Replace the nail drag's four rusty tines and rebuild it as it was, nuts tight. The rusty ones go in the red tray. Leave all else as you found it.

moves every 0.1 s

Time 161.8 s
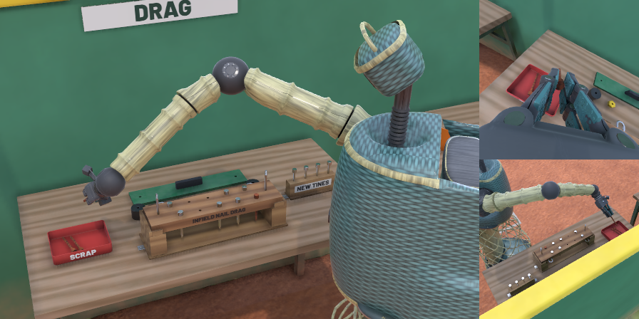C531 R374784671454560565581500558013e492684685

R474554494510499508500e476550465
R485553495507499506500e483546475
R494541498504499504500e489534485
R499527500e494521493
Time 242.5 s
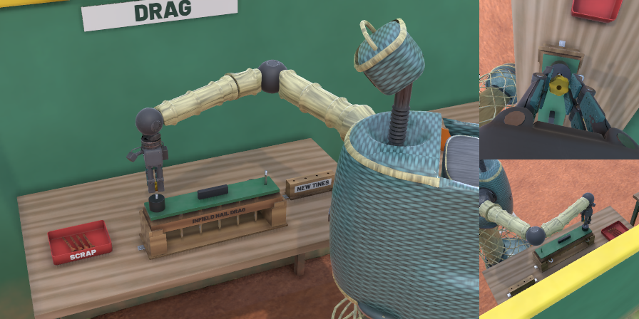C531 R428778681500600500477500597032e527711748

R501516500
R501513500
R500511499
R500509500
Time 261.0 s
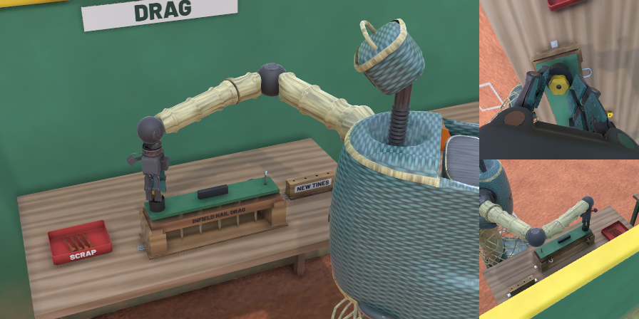C531 R428785682500600500509500600044e527714748

R500500499500457500500
R500500499500475500500
R501500500
hold
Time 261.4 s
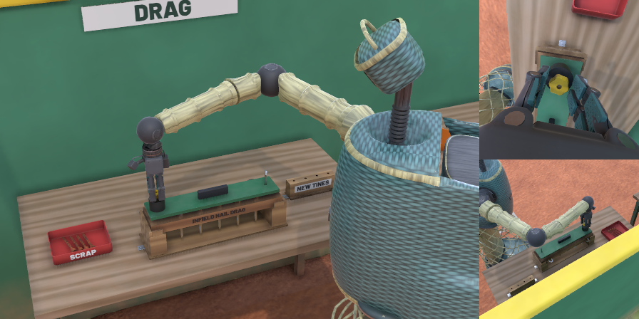C531 R428785681500600500477500597044e526715748

R500499500500500500460
R500500499500500500460
R500500499500501500460
hold
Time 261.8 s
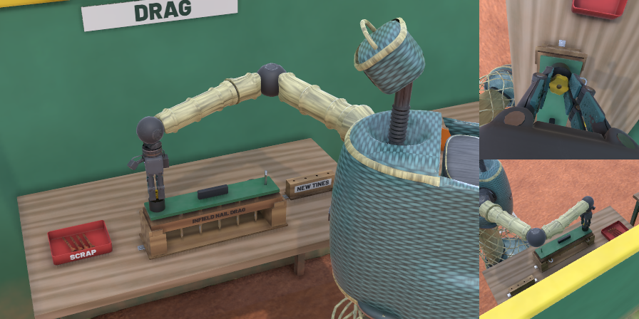C531 R428785681500600500478500598031e526714748

R500500499500500500500
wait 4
R500500499500521500500e501503501
R500500499500542500500
R500500499500549500500e499498499
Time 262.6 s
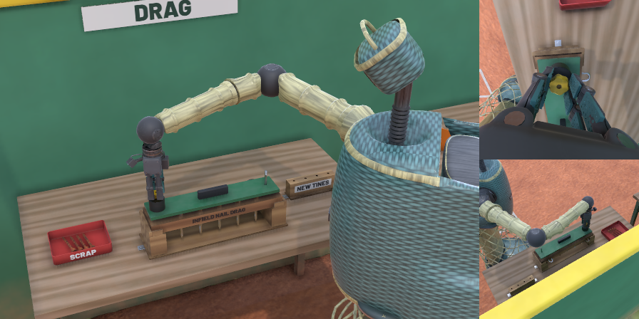C531 R428785681500600500509500600031e526714748

R500500499500549500500e500500500
R500500499501549500500
R500500499501549499500e498497498
R500500499501549499500
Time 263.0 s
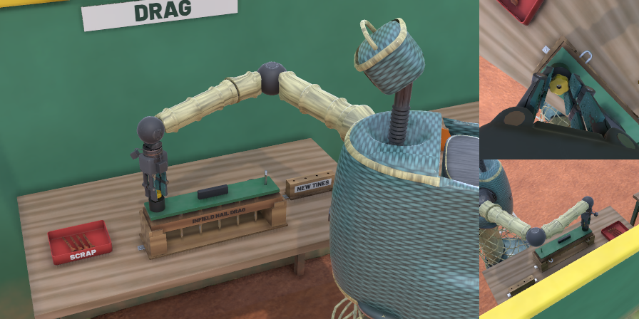C531 R428785681500600500575501566031e527713748

R500500499501550499500e498497498
R500500499501549499500
R500500500501549499500e498497498
R500500499500549499500
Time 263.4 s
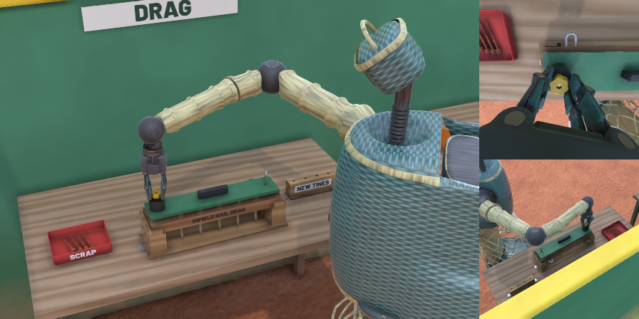C531 R428785681499600500600501497031e527712748

R500500499500549498500e498498498
R500499499500549498500e498499498
R500499499500549498500
R500499499500549498500e497496497
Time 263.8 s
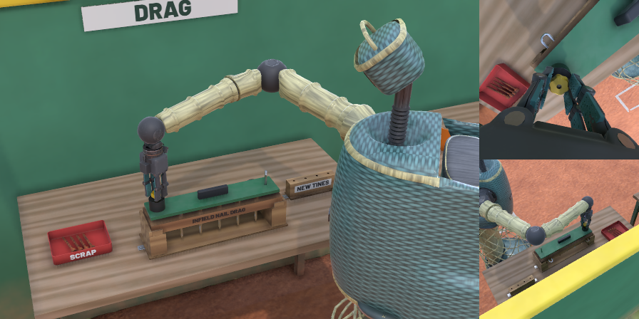C531 R428785681499600500571501429031e527710747

R500499499500549499500e499499499
R500499499500550499500
R500499500499550499500e498496498
R500499499499549499500e500499500
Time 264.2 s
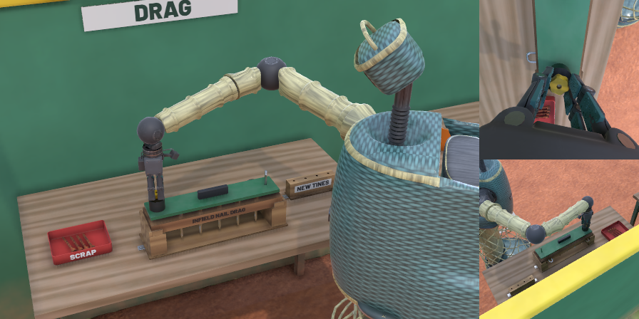C531 R428785681499600501502501400031e526708747

R500499499499549499500
R500499499499549499500e500495499
R500499499500549499500e501497500
R500499499500549500500e501497500
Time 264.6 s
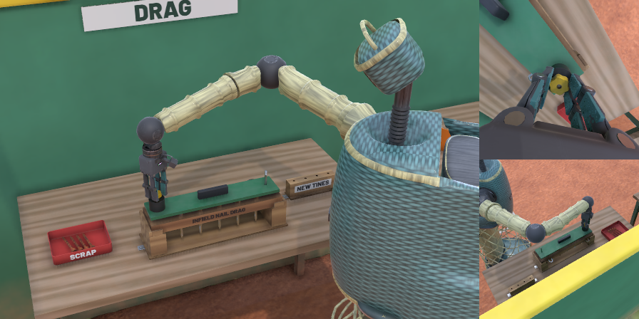C531 R428785681500600500433500425031e526706746

R500499499500550500500e500496499
R500499499500549499500
R500499499500549499500e500495499
R500499499500550499500
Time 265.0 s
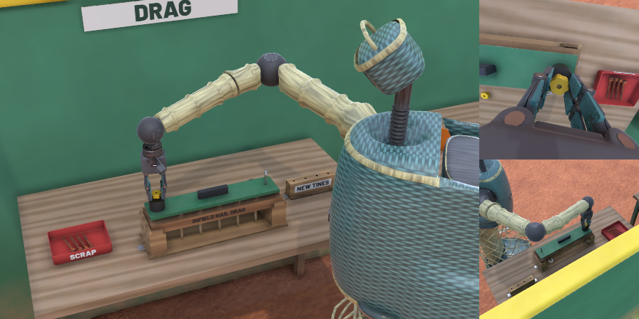C531 R428785681500600500400500492031e526704746

R500499500500549499500e499495498
R500499500500530499513
R500499499500490499500e499503500
R500499499500460500500
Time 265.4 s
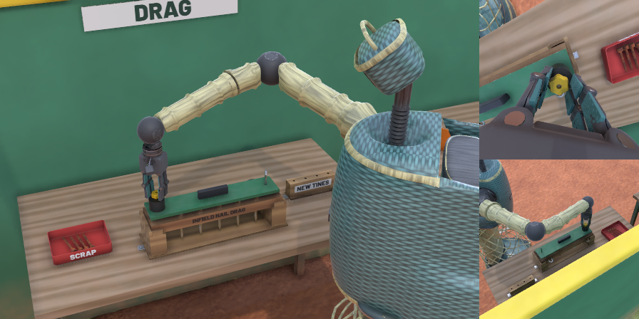C531 R428785681500600500403500525043e526703746

R500500500500450500500e500505501
R500500500500449500500e501507502
R500500500500449500500e500509502
R500500500500449500500
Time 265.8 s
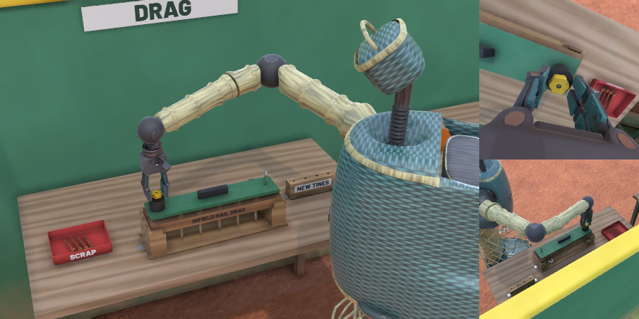C531 R428785681500600500413500451044e526706746

R500500499500450500500e500505501
R500500499500449500500
R501500499500449500500e500506501
R500499500499449500500
